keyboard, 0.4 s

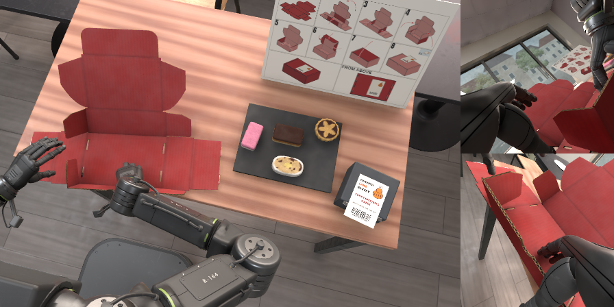R -272 989 211, -4 98 -17, -34 15 93, 81, tips 13 -11 103, 18 89 104, 3 95 104, -10 90 102, -23 87 86. L -446 925 272, 50 68 53, -48 73 -49, 81, tips 13 11 103, 18 -89 104, 3 -90 105, -11 -90 102, -24 -88 86. Base. Camera 1812, -1 95 30, 100 1 0

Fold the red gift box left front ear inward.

R> w1 x1 middle 0 -4 1 L> d42 f4 w30 k10 e16 j19
